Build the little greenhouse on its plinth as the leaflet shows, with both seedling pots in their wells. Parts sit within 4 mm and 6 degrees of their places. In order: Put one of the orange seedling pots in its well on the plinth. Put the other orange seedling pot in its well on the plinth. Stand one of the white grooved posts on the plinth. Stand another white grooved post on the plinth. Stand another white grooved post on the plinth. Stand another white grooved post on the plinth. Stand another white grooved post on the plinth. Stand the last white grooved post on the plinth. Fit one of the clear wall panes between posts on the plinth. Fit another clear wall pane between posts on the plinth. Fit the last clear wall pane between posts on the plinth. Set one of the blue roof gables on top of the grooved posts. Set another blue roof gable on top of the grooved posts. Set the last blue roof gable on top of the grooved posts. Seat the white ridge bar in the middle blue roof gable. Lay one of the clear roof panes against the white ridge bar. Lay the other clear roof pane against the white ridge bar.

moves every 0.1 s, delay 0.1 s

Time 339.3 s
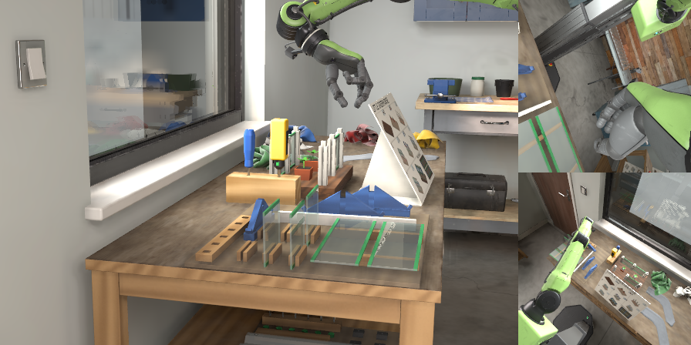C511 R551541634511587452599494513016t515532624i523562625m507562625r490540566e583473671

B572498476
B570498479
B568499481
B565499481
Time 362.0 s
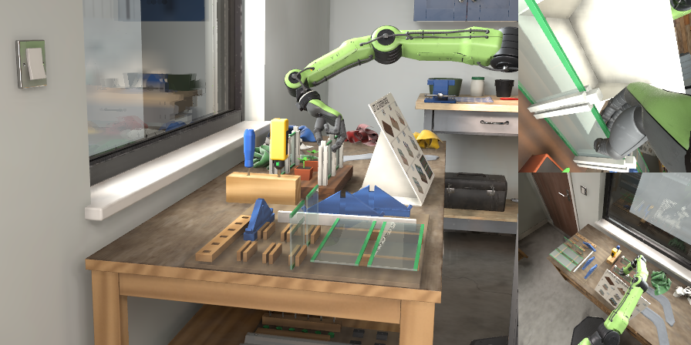C511 R553584757491585449598498480016t515531624i523562625m507562626r490540566e596513785

R500484500e500483500
R501477499e500478500
R502473500e500477499
R501473500e500477499
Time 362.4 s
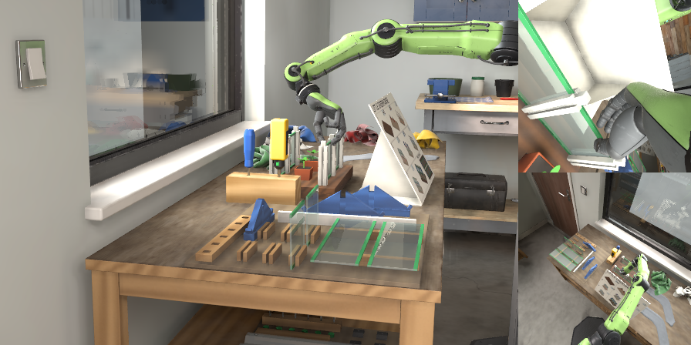C511 R553577757491585449598498480016t515531624i523562625m507562626r490540566e596505785

R501476500e500478500
R501481500e500478500
R501489500e500484501
hold
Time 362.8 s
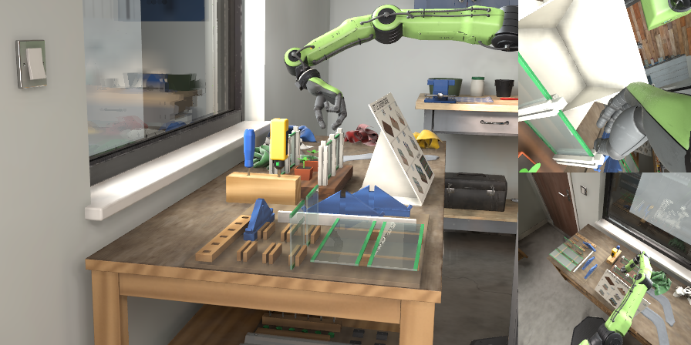C511 R553567757491585449598498480016t515531624i523562625m507562626r490540566e596496785

R500500500
hold
hold
hold
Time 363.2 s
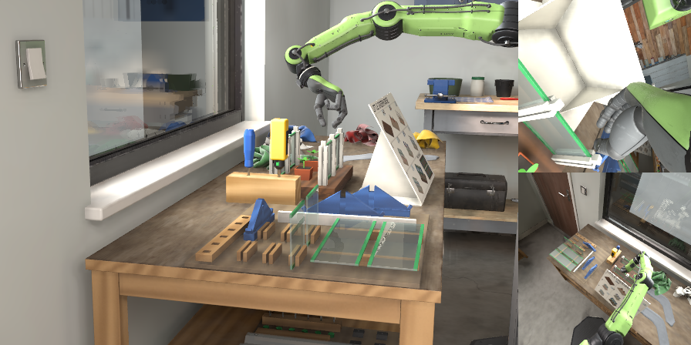C511 R553567757491585449598498480016t515531624i523562625m507562626r490540566e596496785

B503500505
B512500518
R500500498 B525501537
R499501494 B535502552
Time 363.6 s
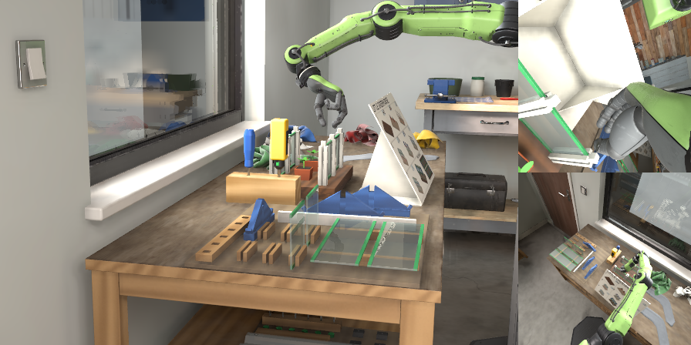C511 R552567749493585448599498484016t515531624i523562625m507562626r490540566e593496773

R499501492 B539502558
B537502555
B530501544
B518501527
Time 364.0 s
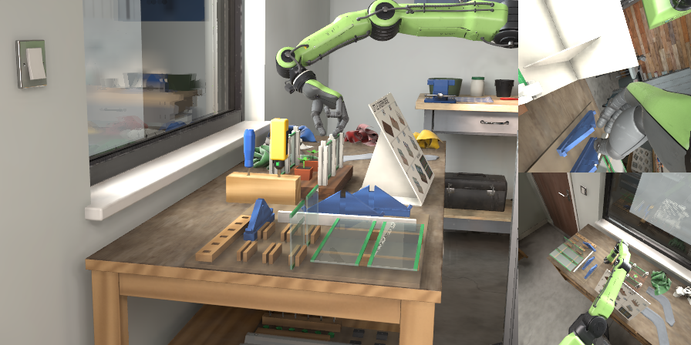C511 R550567703502586448600498501016t515531624i523562625m507562626r490540566e586496738

B509500510
R500499505 B510500500
B521500498
B534500499
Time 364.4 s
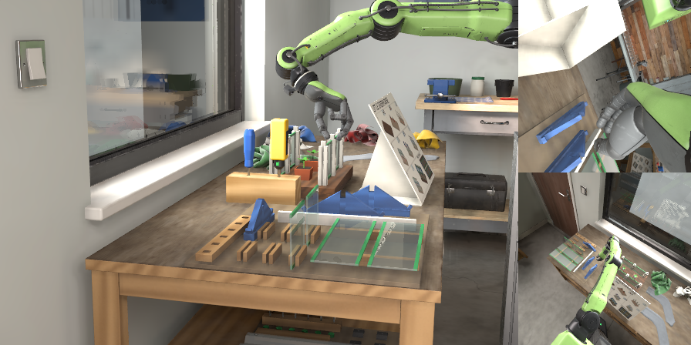C511 R550567695503585448600498503016t515531624i523562625m507562626r490540566e585496730

B545500499
B554500499
R500500499 B561500498
B564500498
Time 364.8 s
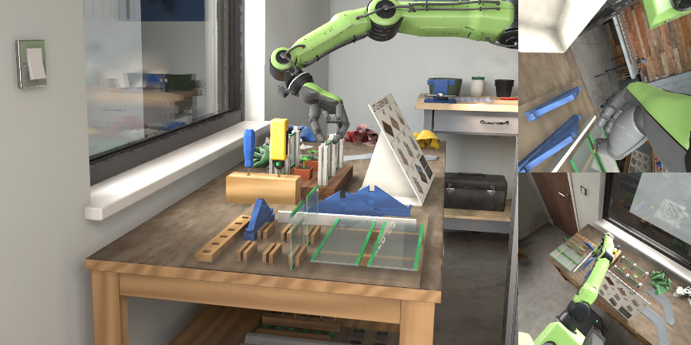C511 R544567675503585448600498503016t515531624i523562625m507562626r490540566e579496708

B564500498
B562500498
B556500498
B549500499
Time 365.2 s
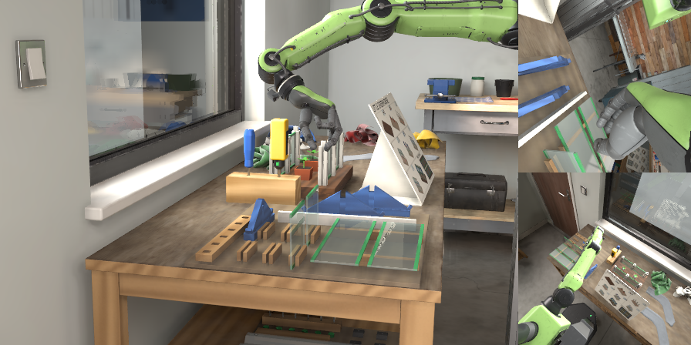C511 R537567649503585448600498503016t515531624i523562625m507562626r490540566e573496684

B539500499
B527500499
B513500500
hold
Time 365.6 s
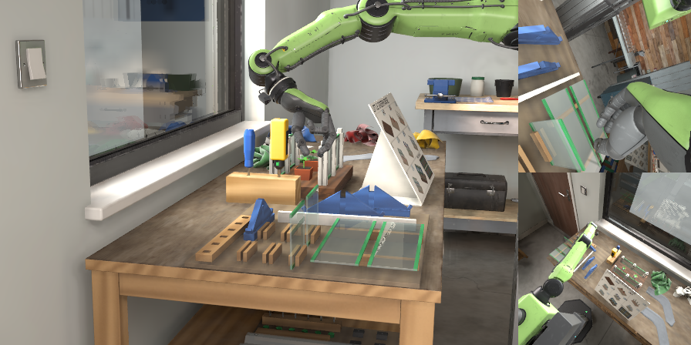C511 R533567635503586448600498502016t515531624i523562625m507562626r490540566e570496672

hold
hold
hold
R500502497500501500500 B500500500
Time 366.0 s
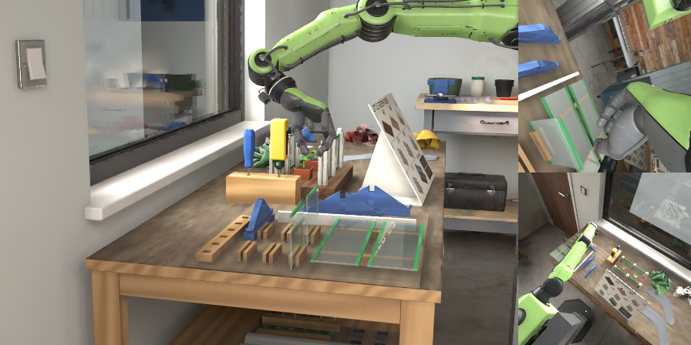C511 R533567636503585448600498502016t515531624i523562625m507562626r490540566e570496672

R500507496501505500500
R501514494501510500500
R501518490501514500500
R501519487501516499500
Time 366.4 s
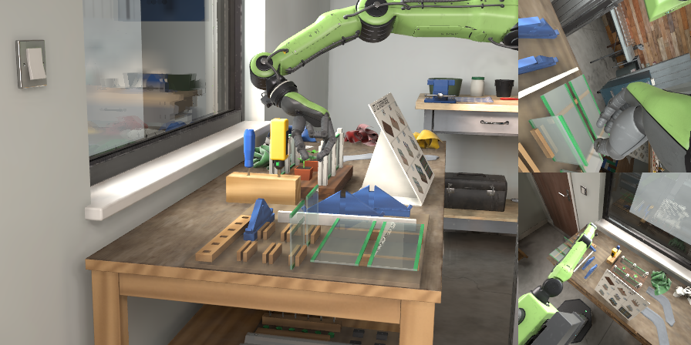C511 R533570634499586449600498495016t515531624i523562625m507562626r490540566e570496674

R501515488501513499500
R501510492501509499500
R501505496500505500500
hold
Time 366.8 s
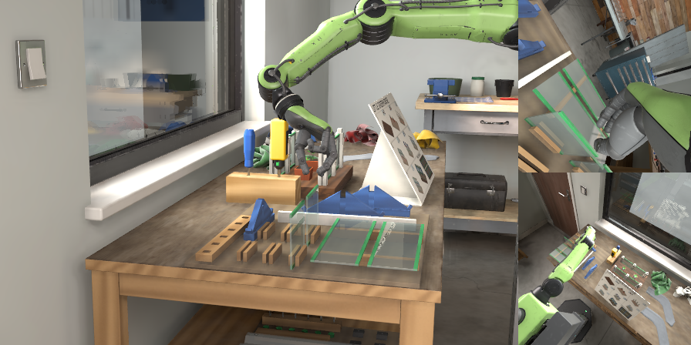C511 R533577629490587452597497475016t515531624i523562625m507562626r490540566e570497677

hold
hold
R500502500
R500508500e500509500
R500517500e500517500
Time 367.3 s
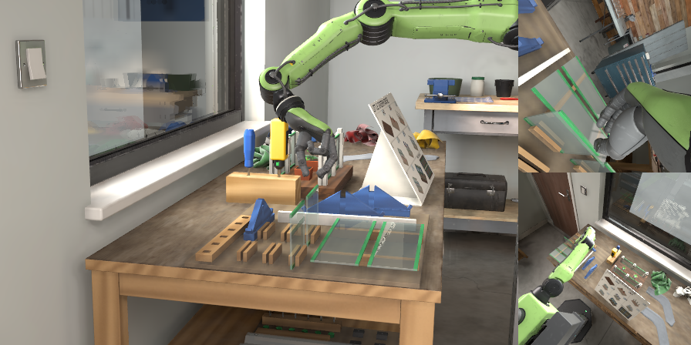C511 R533578629489587451597498474016t515531624i523562625m507562626r490540566e570499678

R500523500e500522500
R499524500e500522500
R500520500e500522499
R500513500e500516499
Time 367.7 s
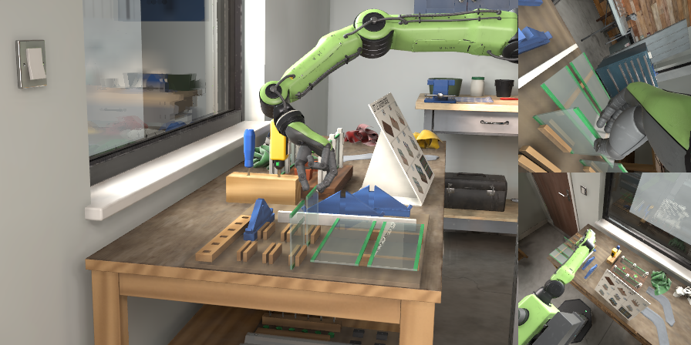C511 R533588629489587451597498474016t515531624i523562625m507562626r490540566e570509678

hold
hold
hold
hold
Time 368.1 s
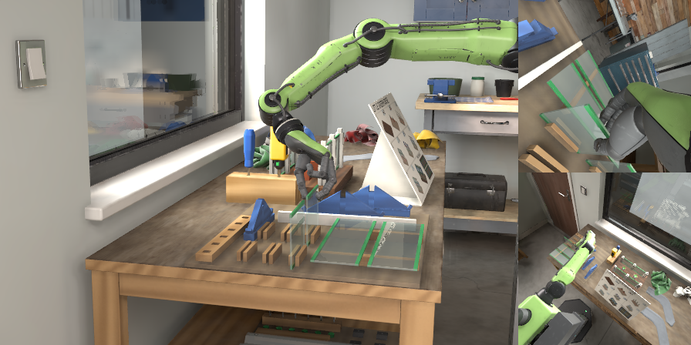C511 R533590629489587451597497474016t515531624i523562625m507562626r490540566e570510678

hold
Rt500504500i500496500m500494499
hold
Rm499495500
Rt500503500i500496500m499496500
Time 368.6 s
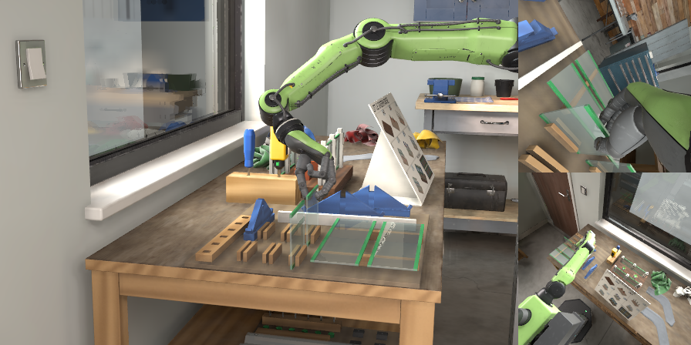C511 R533590629489587451597497474009t515535624i523559625m507557625r490540566e570510678

Rt500503500i500496500m500496500
Rt500503500i500496500m500495500
Rt500504500i500496500m500496500
Rt500499500i500496500m500501500
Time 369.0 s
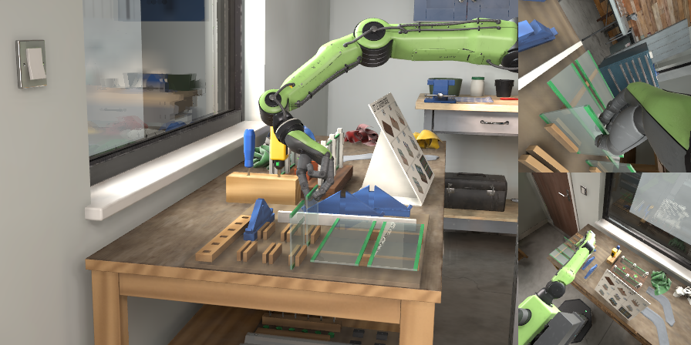C511 R533590629489587451597497474002t515537624i523555625m506554626r490540566e570510678

Rt500502499i500500499m500499499
Rt501507498i499499499m500496498r500500499
Rt501512496i499498498m500494497r500500497
Rt501510497i499497499
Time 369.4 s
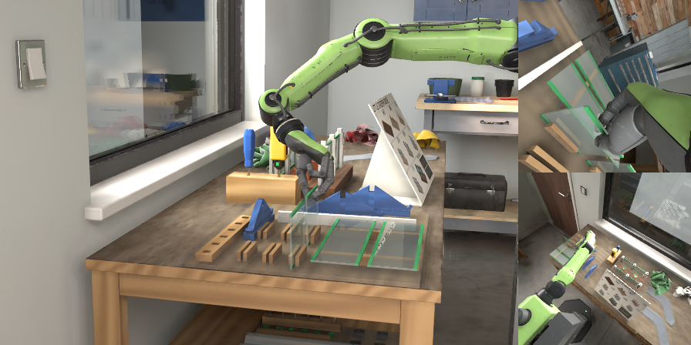C511 R533590629489587451597497474001t515538624i523554625m507553625r490540565e570510678

Ri499496499r500500497
Rr500500497
hold
Ri500497499r500501497
hold
Rr500499500
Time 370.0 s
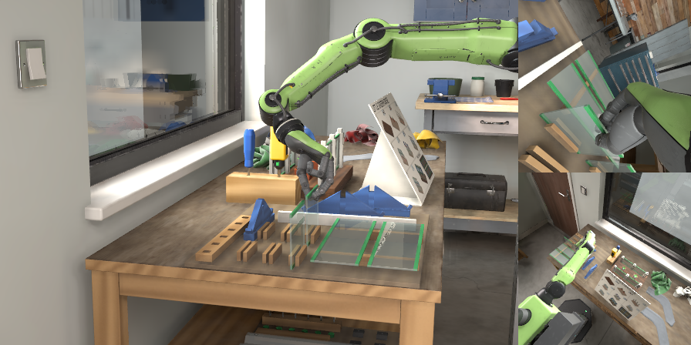C511 R533590629489587451597497475000t515538624i524553625m507553625r490540560e570510678

hold
hold
Rr500499501
hold
Rm499495498r500499501
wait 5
R500497500
R500492500e500492500
R501486499e500486500
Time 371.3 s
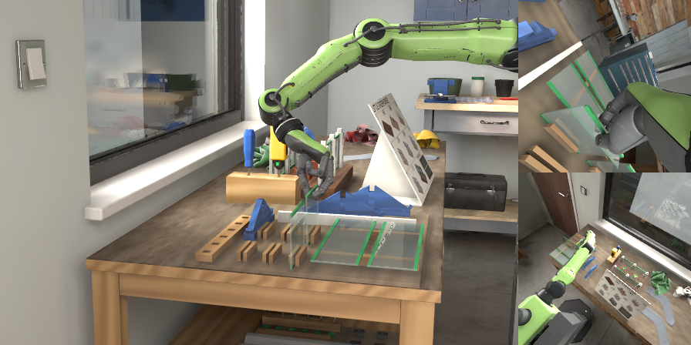C511 R533588629490587451597497474000t515538624i524553625m507553625r490539561e570509678

R502482500e500481500
R501478500e500479500
R500474500e500477499
R501471500e500476499
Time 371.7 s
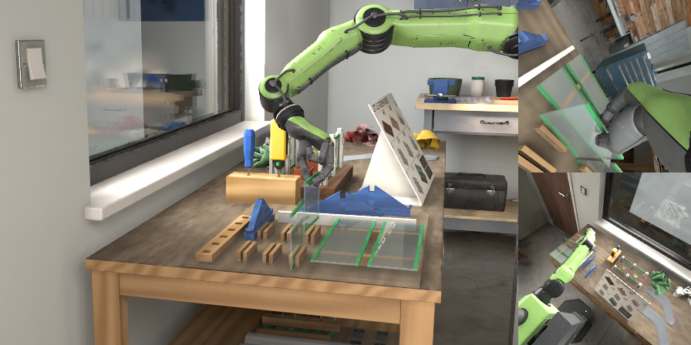C511 R533581629490587451597497474000t515538624i524553625m507553625r490539561e570502678

R501472500e500477499
R501476500e500478500
R501476501e500478500
R502476501e500478500
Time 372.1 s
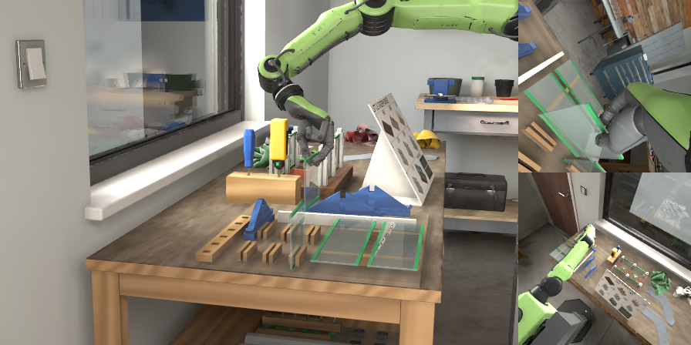C511 R533568629490587451597497475000t515538624i524554625m507553625r490539561e570490677

R502476500e500478500
R501477500e500478500
R501477500e500478500
R501475501e500478499
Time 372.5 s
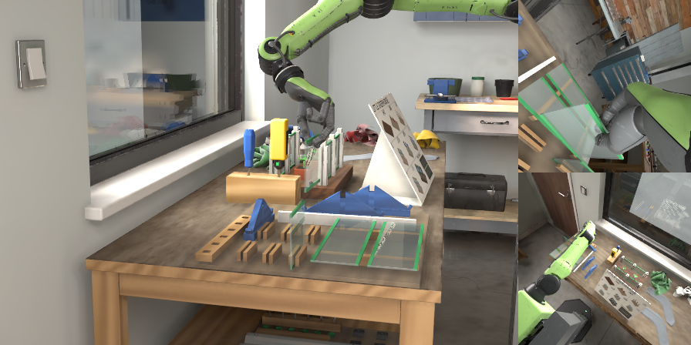C511 R533558629490587451597497475000t515538624i524553625m507553625r490539561e570480677

R502475501e500477499
R502476500e500478500
R502476500e500478500
R501477500e500478500
